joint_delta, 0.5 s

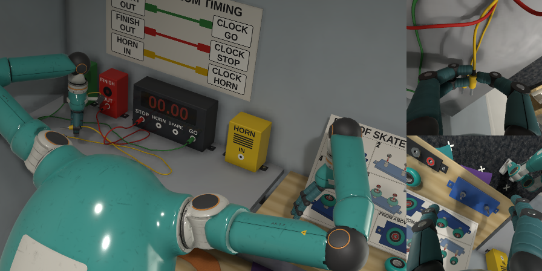R joints 120 125 -65 118 118 -107 -98, 332 -438 145, 0 1 -100, -57 82 1, 126, tips 0 -75 146, 12 74 147, -12 74 147. L joints 102 112 -64 120 107 -91 73, 400 406 41, -3 5 -100, -78 -62 -1, 5, tips 0 11 128, 12 -9 130, -12 -14 129. Torso joints 344. Base. Camera -851 -671 1051, 76 38 -52, 49 -87 8

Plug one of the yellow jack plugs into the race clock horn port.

R500500500500500500500500 L528431558510505441247495t500485491i500513492m500512495 B500500500
